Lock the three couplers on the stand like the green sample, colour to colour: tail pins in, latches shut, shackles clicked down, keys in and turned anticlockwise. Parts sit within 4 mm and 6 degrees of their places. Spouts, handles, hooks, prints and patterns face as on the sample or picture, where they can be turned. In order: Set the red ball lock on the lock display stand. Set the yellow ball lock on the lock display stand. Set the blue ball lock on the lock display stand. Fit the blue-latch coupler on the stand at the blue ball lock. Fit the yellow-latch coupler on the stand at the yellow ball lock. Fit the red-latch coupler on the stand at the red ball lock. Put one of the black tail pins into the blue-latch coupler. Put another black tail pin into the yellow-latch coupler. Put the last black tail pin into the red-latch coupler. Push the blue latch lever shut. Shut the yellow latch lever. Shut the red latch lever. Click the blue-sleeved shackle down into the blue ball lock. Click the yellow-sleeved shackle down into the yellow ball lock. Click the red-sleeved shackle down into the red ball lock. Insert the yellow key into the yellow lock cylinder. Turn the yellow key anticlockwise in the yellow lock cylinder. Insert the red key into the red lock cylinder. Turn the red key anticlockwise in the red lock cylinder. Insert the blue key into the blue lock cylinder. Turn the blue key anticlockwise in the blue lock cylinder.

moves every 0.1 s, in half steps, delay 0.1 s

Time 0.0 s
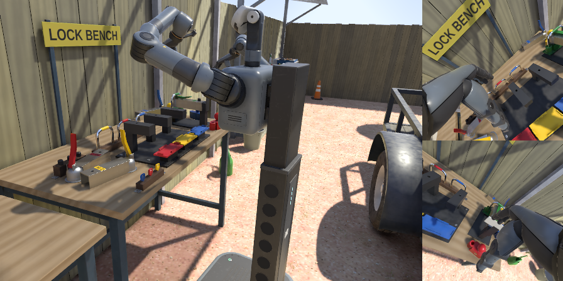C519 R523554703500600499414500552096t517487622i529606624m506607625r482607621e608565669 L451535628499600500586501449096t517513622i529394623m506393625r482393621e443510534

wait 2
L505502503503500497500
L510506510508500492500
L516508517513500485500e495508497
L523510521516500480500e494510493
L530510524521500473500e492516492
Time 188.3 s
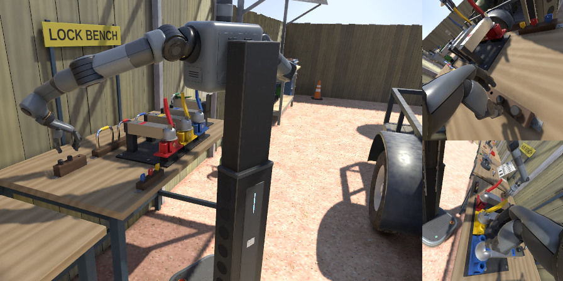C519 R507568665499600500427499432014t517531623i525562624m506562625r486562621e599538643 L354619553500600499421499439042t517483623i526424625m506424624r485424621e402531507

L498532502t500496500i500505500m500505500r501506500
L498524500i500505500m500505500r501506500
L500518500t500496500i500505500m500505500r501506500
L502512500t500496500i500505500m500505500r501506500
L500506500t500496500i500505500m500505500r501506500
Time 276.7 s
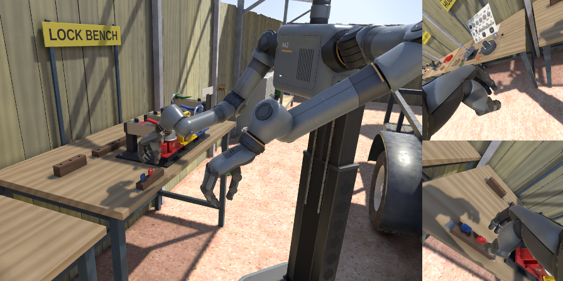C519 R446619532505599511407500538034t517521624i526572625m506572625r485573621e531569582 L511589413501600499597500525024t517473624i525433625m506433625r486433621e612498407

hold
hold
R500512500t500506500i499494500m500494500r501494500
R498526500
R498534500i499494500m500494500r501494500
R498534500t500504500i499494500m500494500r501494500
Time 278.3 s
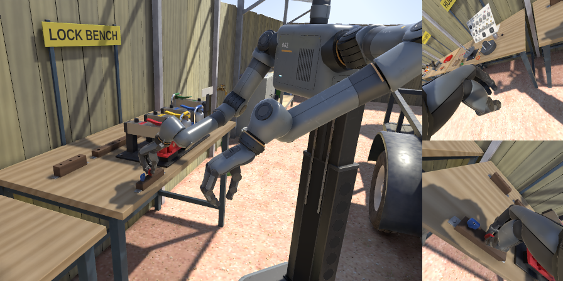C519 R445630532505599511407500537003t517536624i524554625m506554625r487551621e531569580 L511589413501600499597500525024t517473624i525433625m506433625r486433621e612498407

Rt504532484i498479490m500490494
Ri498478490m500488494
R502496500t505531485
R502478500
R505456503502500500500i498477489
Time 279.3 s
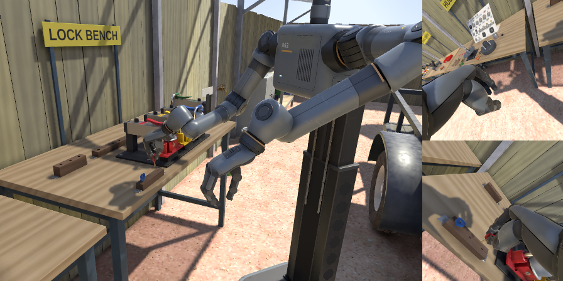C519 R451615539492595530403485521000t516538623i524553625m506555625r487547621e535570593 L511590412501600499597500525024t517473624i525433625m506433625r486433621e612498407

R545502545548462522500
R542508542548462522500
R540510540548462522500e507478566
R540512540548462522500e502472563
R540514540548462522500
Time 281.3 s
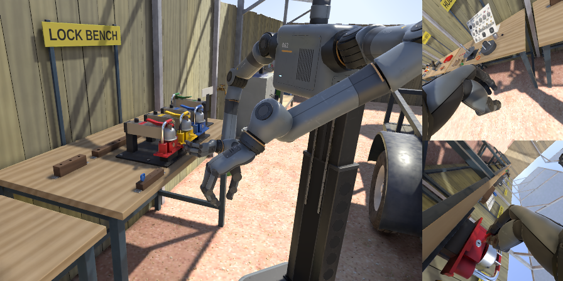C519 R478623583405489530470501405000t516538623i524553626m506555625r487547621e537548633 L510589413501600499597500525024t517473624i525433625m506433625r486433621e612498407

hold
hold
hold
R496500501496496501500
R494500501494494501500
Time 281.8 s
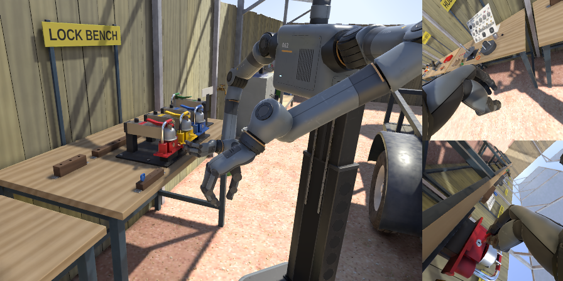C519 R478623583405489530470500404000t516538623i524553626m506555625r487547621e537548633 L511589413501600499597500525024t517473624i525433625m506433625r486433621e612498407

R492498502492494502500
R492498502492494500500
R489500505
R485500507
R485500505
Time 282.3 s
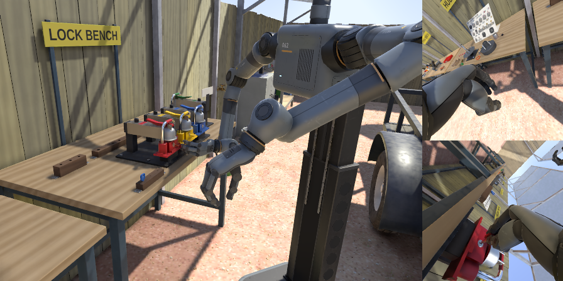C519 R475623584404490526474495404000t516538623i524553626m506555625r487547621e536547633 L511589413501600499597500525024t517473624i525433625m506433625r486433621e612498407

R487500505
R492500502
hold
hold
R487500505
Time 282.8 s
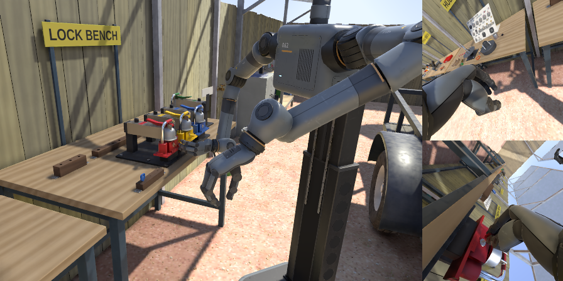C519 R473623585404490526474495404000t516538623i524553626m506555625r487547621e536547632 L511589413501600499597500525024t517473624i525433625m506433625r486433621e612498407

R474500510
R468498513
R468498513
R477500509
Rt508529486i498477489m500487493
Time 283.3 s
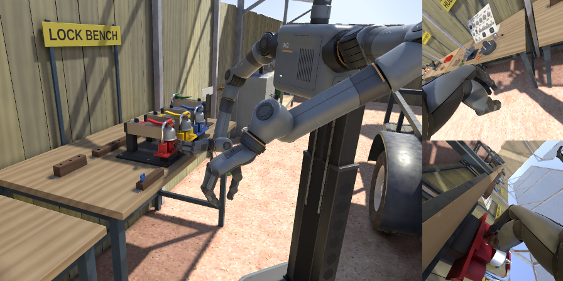C519 R469623586404491526474495403000t516538623i524553626m506555625r487547621e534546632 L511589412500600499597500525024t517473624i525433625m506433625r486433621e612498407

hold
hold
R491500506519500494500
R501498504540500487500
R503498503553502480500
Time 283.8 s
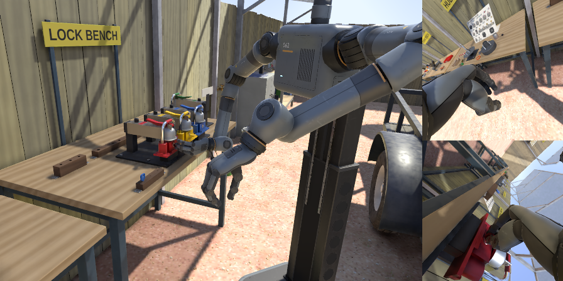C519 R469622586403492525474510404000t518538623i524554626m506554625r487547621e534543634 L511589412500600499597500525024t517473624i525433625m506433625r486433621e612498407

R503498503558502477500
R503498505564500475500e486448520
R501496504570500474500
R501496504572500472500
R501496504573500471500
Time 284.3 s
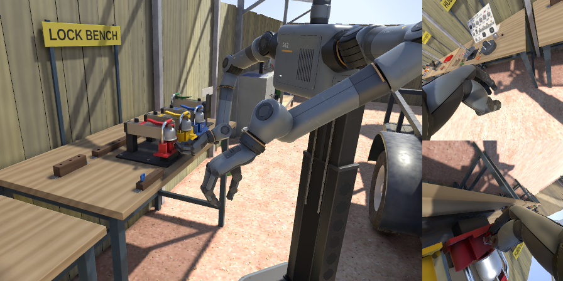C519 R469622587403501524483568428000t519538623i524554626m506553624r487547621e531531639 L511590412501600499597500525024t517473624i525433625m506433625r486433621e612498407

R500494502575500471500t504529486i498475488m500489495
R500494502573500471500
R500496502573500471500e465504473
R500496500572500474500
R498496500566500475500
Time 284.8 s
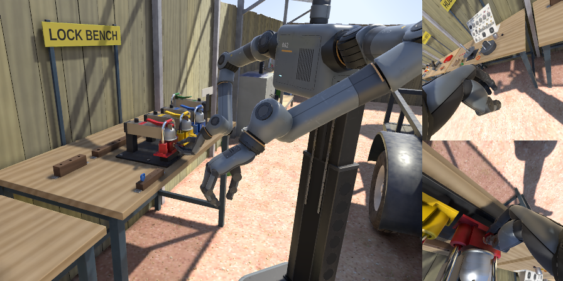C519 R469622587404510528507599488000t518538623i524554626m506554625r487547621e524531634 L511589413501600499597500525024t517473624i525433625m506433625r486433621e612497407

R498496500560502476500
R500496500555502479500
R500496500547500483500
R498496500528500490500
hold
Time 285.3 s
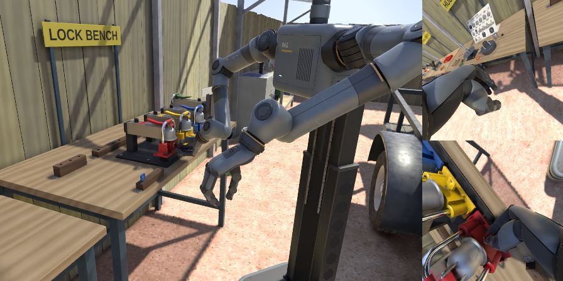C519 R469622587407514534525591531000t518538623i524554626m506554625r487547621e518537625 L510590413501600499597500525024t517473624i525433625m506433625r486433621e612497407

R500498500
hold
R500498500497500503500
R500500500481500508500
R500500500464500514500
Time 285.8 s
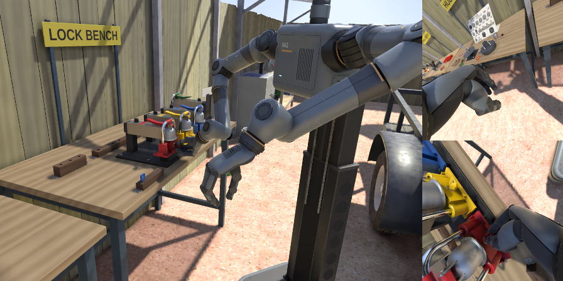C519 R469622587407514533523594526000t518538623i524554626m506554625r487547621e519536626 L510590413501600499597500525024t517473624i525433625m506433625r486433621e612497407

R500500500457500518500
R500502502458500515500
R500502502476500510500
R500500500
hold
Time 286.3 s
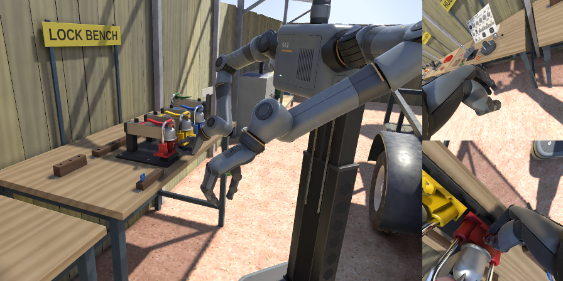C519 R469622587405511530512599500000t517538623i524554626m506554625r487547621e522533632 L511589413501600499597500524024t517473624i525433625m506433625r486433621e612497407

hold
R502500500t503522491i498481492m500491495
R502500500498500500500t501508498i499493498m500497499
Rt500499500i500501500m500501500r500501500
Rt500499500r500502500
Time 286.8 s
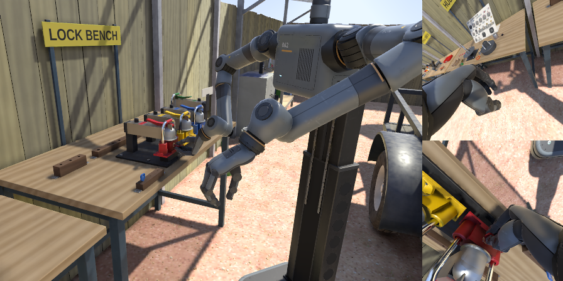C519 R469622587405512530512599499003t517536624i524554626m506555626r487548621e523533632 L511589413501600499597500525024t517473624i525433625m506433625r486433621e612498407

Rt500499499i500503500m500502499r500503500
Rt500499499i501507501m500502499r500503500
Rt501496499i501508499m500507499r499507500
R502498500t500489500i501515497m500511499r499512500
R512500497t500485501i502518498m500513500r499516500
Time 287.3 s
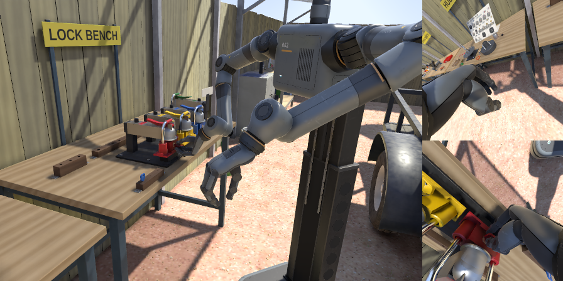C519 R469622587405511530512599499013t517531623i525560625m506562624r487555621e523533632 L511589413501600499597500525024t517473624i525433625m506433625r486433621e612497407

R519500494t499490501i501513499m500511500
R523500491t500496500r499510500
R523500491r499507500
R515500495
Ri500499500
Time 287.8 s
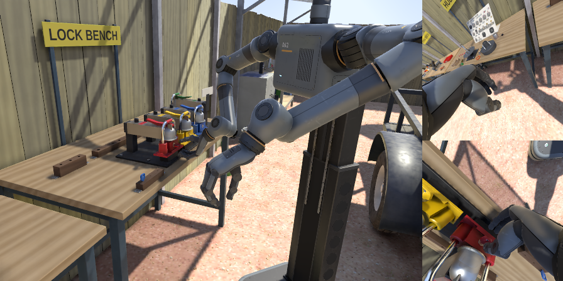C519 R474622585405512530512599499034t517522623i526572624m506573624r485572621e523534632 L511589413501600499597500525024t517473624i525433625m506433625r486433621e612498407

hold
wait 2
R489502505507498505500t500502500i500498500m500497500r500497500
R479502509512498510500t500504500i500496500m500495500r500495500
R476502510513498511500
R477502509512498510500t500503500i500496500m500495500r500495500
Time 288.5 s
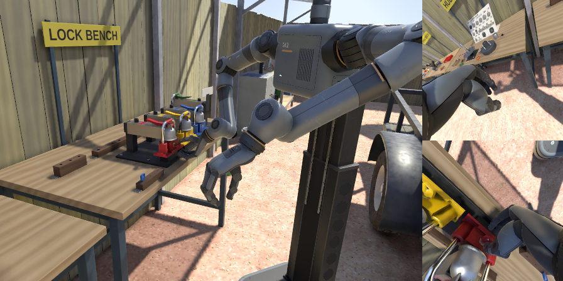C519 R471622586405506529507600505029t517524623i526569624m506569625r485569621e523536630 L511589413501600499597500525024t517473624i525433625m506433625r486433621e612498407

R487500507510498506500t500503500i500496500m500495500r500495500
Ri500496500m500495500r500495500
Rt500503500i500496500m500495500r500495500
Rt500503500i500496500m500495500r500495500
Rt500503500i500496500m500495500r500495500
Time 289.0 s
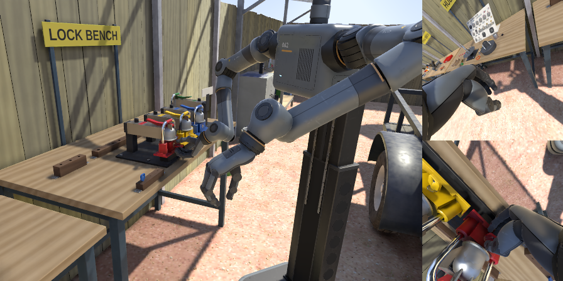C519 R469622587404500528504599511019t517528623i525564624m506562625r486562621e523537629 L511589413501600499597500525024t517473624i525433625m506433625r486433621e612497407

Rt500503500i500496500m500495500r500495500
Rt500504500i500496500m500495500r500495500
Ri500496500m500495500r500495500
R500500500t500504500i500496500m500497500r500495500
Rt499504500i500495500m500500499
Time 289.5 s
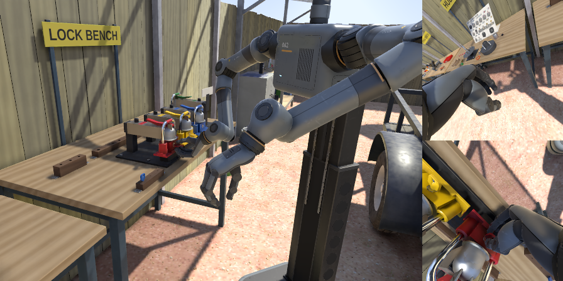C519 R469622587404500528504599511007t517533623i524557625m506555625r487553621e523537629 L511589413501600499597500525024t517473624i525433625m506433625r486433621e612498407

Rt499504500i500495500
Rt500504501i500501500m500501500
Rt501504499i500497499m500498500r500498500
Rt502516494i499490496m500493498
R500500500498500500500t504526487i499482492m500489495
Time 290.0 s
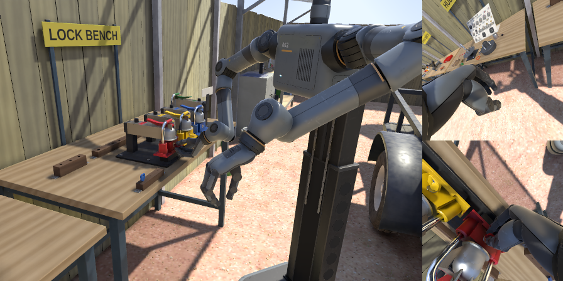C519 R469622587404500528504599511003t517537624i524556625m506556625r487551621e523537629 L511589413501600499597500525024t517473624i525433625m506433625r486433621e612497407

R498500502487498505500t504530485i498480491m500489494
R500500502477498507500i498480491m500488494r500499500
R500500502483498506500e502488510
Rr500499500
hold
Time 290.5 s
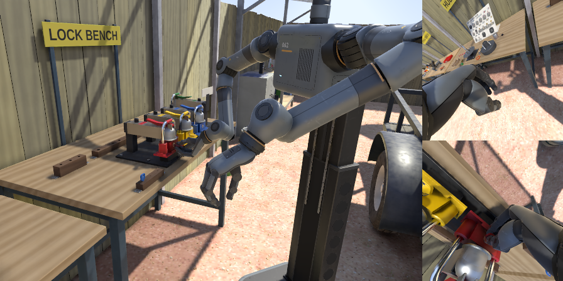C519 R469622587404500527500600499000t516538623i524554625m506555625r487549621e523535631 L511589413501600499597500525024t517473624i525433625m506433625r486433621e612498407

hold
Rt502515494i499490496m500494497
R502498500t500499500i500499500m500499500
Ri500501500m500501500r500501500
R500500500t500499500i500502500m500502500r500502500
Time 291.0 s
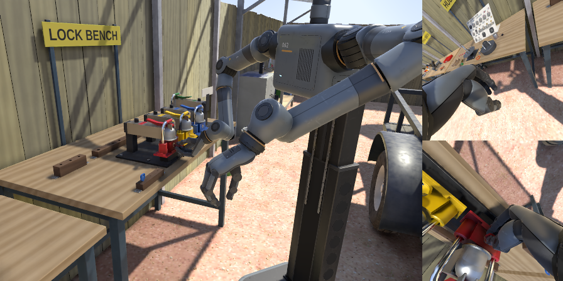C519 R469622587404500527500600499003t516536623i524555625m506556625r487549621e523535631 L511589413501600499597500525024t517473624i525433625m506433625r486433621e612498407

Rt500499500i500502500m500502500r500504500
Rt500498500i500503500m500503500r500504500
Rt500491500i501511500m500509500r499513500
R502500500t501486500i501514499m500513499r498518501
R509500496i501513500m500512500r499514500
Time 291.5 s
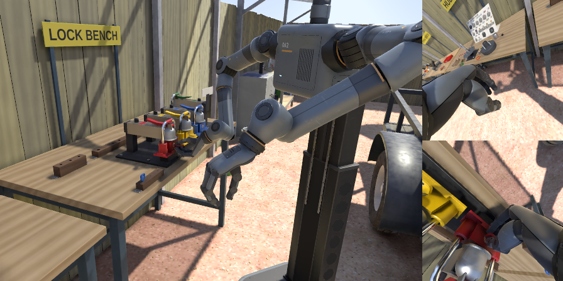C519 R469622587404500527499600499015t516531623i525562625m506563625r486557621e523535631 L511589413501600499597500525024t517473624i525433625m506433625r486433621e612498407

R519500494m500507500r499509500
R524500490i500503500r499506499
R523500491t500499501r500504500
R513500495
hold
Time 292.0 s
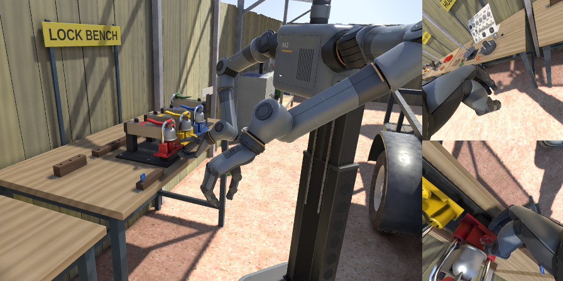C519 R474622585404500527499600499035t517521624i526572625m506572625r485572621e524537631 L511589413501600499597500525024t517473624i525433625m506433625r486433621e612498407

hold
hold
hold
R516498488495504503500
R529498473489510505500
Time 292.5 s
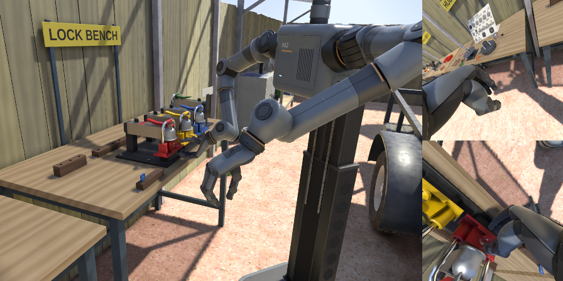C519 R475622584404499528498600498034t517521624i526572625m506572625r485572621e525538631 L511589413501600499597500525024t517473624i525433625m506433625r486433621e612498407

R522496454481520506500
R507492441474530510500
R491490434466538514500
R480488437460542515500
R475488444458544515500
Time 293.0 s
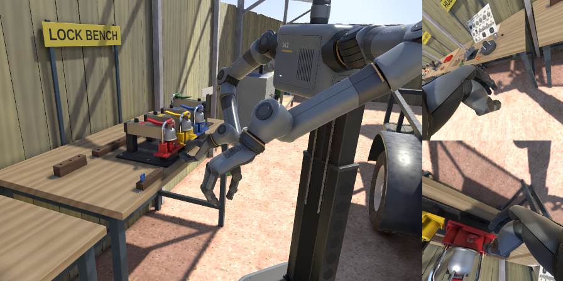C519 R476620570416501555484595474034t517521624i526572625m506572625r485572621e525549622 L511589413501600499597500525024t517473624i525433625m506433625r486433621e612498407

R474490448458544515500e496534454
R473490453458544515500
R472488457458542515500
R473490461458542515500
R473488461458544515500
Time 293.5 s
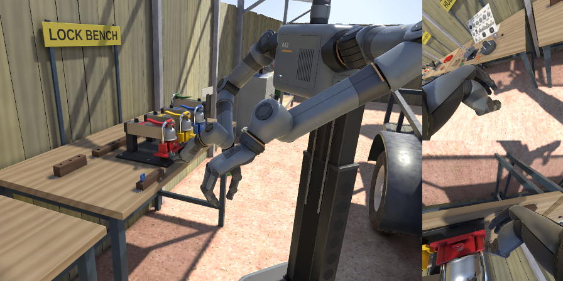C519 R470618559444517581454575453034t517521624i526572625m506572625r485572621e525558610 L511589413501600499597500525024t517473624i525433625m506433625r486433621e612498407

R471488463458544515500
R472488465459544517500
R472488467459544517500
R473488469458542515500
R471488470458542515500
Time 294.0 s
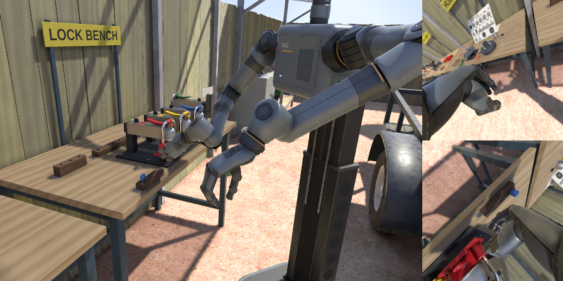C519 R463616550477545586424546455034t517521624i526572625m506572625r485572621e526563599 L511589413501600499597500525024t517473624i525433625m506433625r486433621e612498407

R471488470458542515500e497508468
R471490470459544517500e497506468
R473490471459544517500
R473490469458542515500
R473490469458542515500
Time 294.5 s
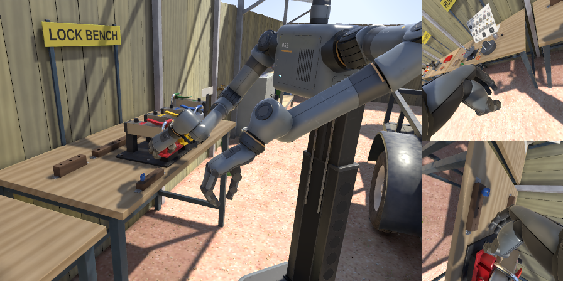C519 R457614541500574567404519479034t517521624i526572625m506572625r485572621e526566590 L511589413501600499597500525024t517473624i525433625m506433625r486433621e612498407

R471490470459544517500
R470492468459544517500
R467494464458544515500
R467496462460542515500
R468498460464536514500
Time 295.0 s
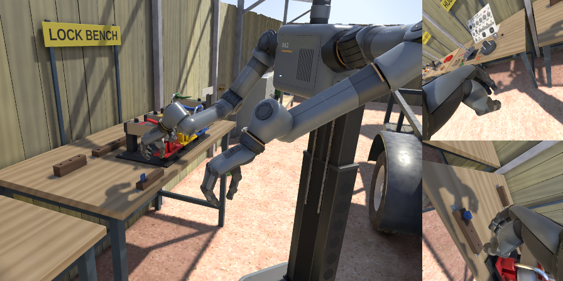C519 R448613530508594532401503517034t517521624i526572625m506572625r485572621e527567580 L511589413501600499597500525024t517473624i525433625m506433625r486433621e612498407

R468502460470532513500
R471510463476526512500
R474514467481518508500
R483520479489510505500
R491520488
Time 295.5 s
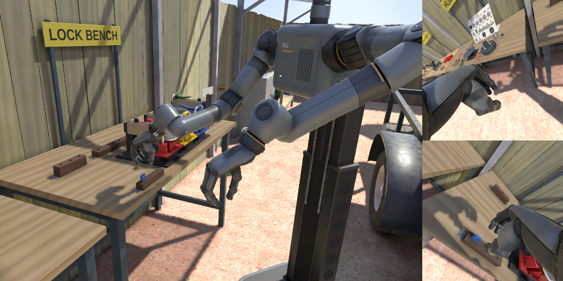C519 R441617520505599511407500537034t517521624i526572625m506572625r485572621e526565570 L511590412501600499597500525024t517473624i525433625m506433625r486433621e612498407

R497512497
hold
R500500500500502500500
hold
hold
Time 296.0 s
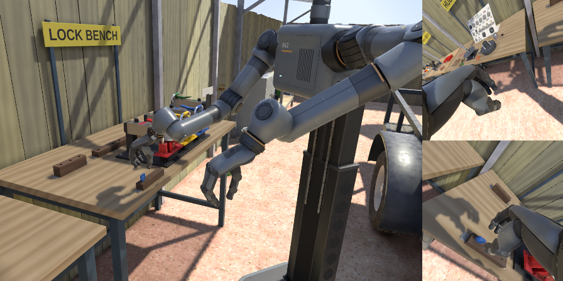C519 R441618520505599511408500538034t517521624i526572625m506572625r485572621e525564569 L511589413501600499597500525024t517473624i525433625m506433625r486433621e612498407

hold
R500514498t500507500i500495500m500494500r500495500e490494508
R500528498e484490510
R498534500m500494500r500495500e490494502
R498534498498500500500t500505500i500495500m500494500r500495500e499498494
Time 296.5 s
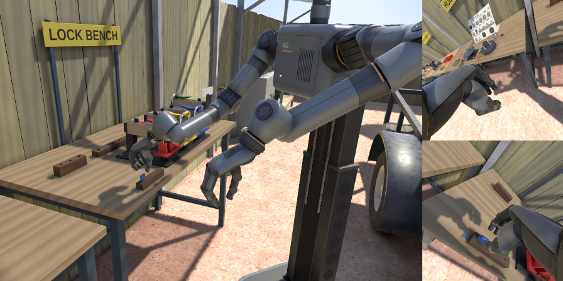C519 R440623520505599511408500538023t517527624i525568625m506566625r486568621e523563570 L511589413501600499597500525024t517473624i525433625m506433625r486433621e612498407

R498530498t500505500i500495500m500494500r500495500
R500524500t500505500m500494500r500495500
R502518500t500505500i500495500m500494500r500494500
R500512500t500505500i500495500m500494500r500495500
Rt500505500i500495500m500494500r501494500
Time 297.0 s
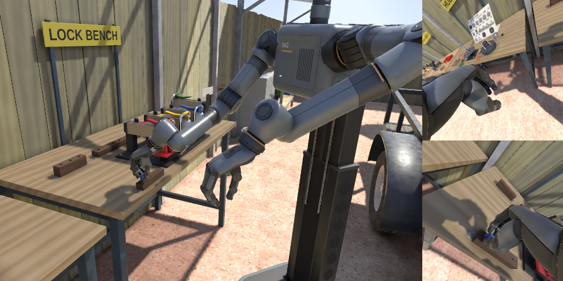C519 R440629519504599511408500538009t517534624i525561625m506558625r486560621e523563568 L511589413501600499597500525024t517473624i525433625m506433625r486433621e612498407

R500502500t500506500i500495500m500494500r501494500
Rt500506499i500495500m500499499r501494500
Rt500501499i499495500r500495500
Rt501513495i500494497m500494497r500495500
Rt503525489i499488494m500489495
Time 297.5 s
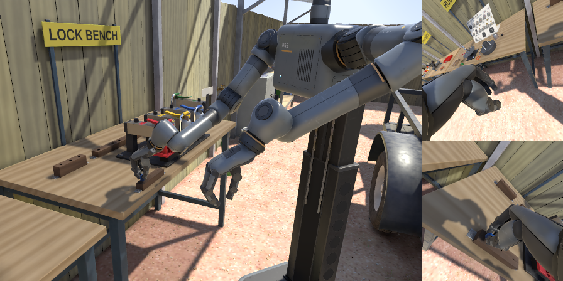C519 R440630519504599510408500538003t517537624i524556625m506556625r487552621e523563568 L511589413501600499597500525024t517473624i525433625m506433625r486433621e612498407

Rt505535483i499484491m500487494
Rt505533484
R500496502m500487494
R500478500t505531485
R502456502m500486493
